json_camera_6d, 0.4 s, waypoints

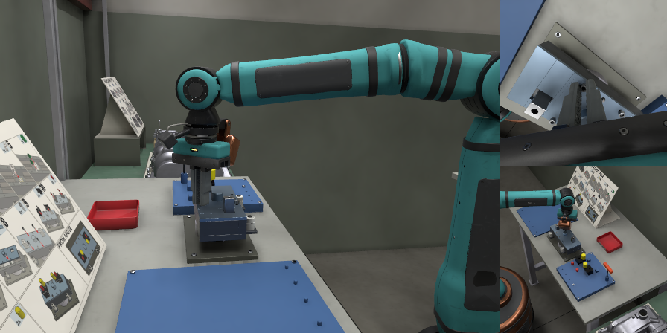R -102 66 821, -3 97 23, -89 -13 44, 8. Camera 1241, 3 -97 -23
{"arm": {"position": [-0.102, 0.066, 0.821], "rotation": [-0.459, 0.191, -0.868, -0.888, -0.134, 0.440], "gripper": 0.008}}

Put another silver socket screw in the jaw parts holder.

{"arm": {"position": [-0.102, 0.066, 0.820], "rotation": [0.481, 0.218, -0.849, -0.876, 0.084, -0.475], "gripper": 0.000}}
